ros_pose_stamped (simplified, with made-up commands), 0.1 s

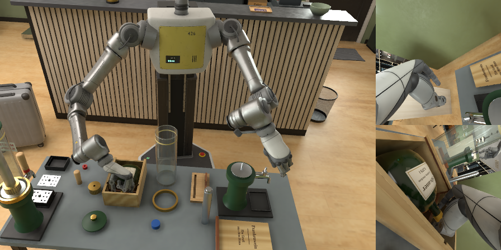R 637 -301 38, 50 -8 -86, 19 98 2, 22, tips 14 24 134, 16 79 135, 7 47 72, -11 46 63. L 774 268 279, -8 36 -93, -96 -28 -2, 18, tips 15 -27 134, 17 -75 136, 7 -47 80, -11 -43 71. Base. Camera 1459 -176 1046, -78 13 -62, 13 99 4
right_pose: {position: {x: 0.6370, y: -0.3012, z: 0.0383}, orientation: {x: 0.098, y: 0.961, z: -0.014, w: 0.260}}
right_gripper: {position: 0.0224}
right_thumb: {thumb_x: 0.0143, thumb_y: 0.0244, thumb_z: 0.1336}
right_index: {index_x: 0.0163, index_y: 0.0786, index_z: 0.1348}
right_middle: {middle_x: 0.0070, middle_y: 0.0474, middle_z: 0.0716}
right_ring: {ring_x: -0.0107, ring_y: 0.0456, ring_z: 0.0629}
left_pose: {position: {x: 0.7743, y: 0.2675, z: 0.2787}, orientation: {x: -0.786, y: 0.589, z: 0.143, w: 0.119}}
left_gripper: {position: 0.0182}
left_thumb: {thumb_x: 0.0146, thumb_y: -0.0265, thumb_z: 0.1344}
left_index: {index_x: 0.0168, index_y: -0.0749, index_z: 0.1355}
left_middle: {middle_x: 0.0066, middle_y: -0.0470, middle_z: 0.0804}
left_ring: {ring_x: -0.0108, ring_y: -0.0432, ring_z: 0.0715}
base: {forward: 0.0000, left: 0.0000, turn_left: 0.000}

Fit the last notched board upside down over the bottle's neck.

right_pose: {position: {x: 0.6364, y: -0.3012, z: 0.0386}, orientation: {x: 0.097, y: 0.961, z: -0.014, w: 0.260}}
right_gripper: {position: 0.0254}
right_thumb: {thumb_x: 0.0137, thumb_y: 0.0220, thumb_z: 0.1337}
right_index: {index_x: 0.0163, index_y: 0.0797, index_z: 0.1353}
right_middle: {middle_x: 0.0070, middle_y: 0.0470, middle_z: 0.0785}
right_ring: {ring_x: -0.0108, ring_y: 0.0448, ring_z: 0.0686}
left_pose: {position: {x: 0.7741, y: 0.2676, z: 0.2797}, orientation: {x: -0.785, y: 0.590, z: 0.142, w: 0.124}}
left_gripper: {position: 0.0185}
left_thumb: {thumb_x: 0.0148, thumb_y: -0.0262, thumb_z: 0.1345}
left_index: {index_x: 0.0166, index_y: -0.0751, index_z: 0.1355}
left_middle: {middle_x: 0.0067, middle_y: -0.0473, middle_z: 0.0801}
left_ring: {ring_x: -0.0108, ring_y: -0.0432, ring_z: 0.0716}
base: {forward: -0.0003, left: -0.0001, turn_left: 0.000}
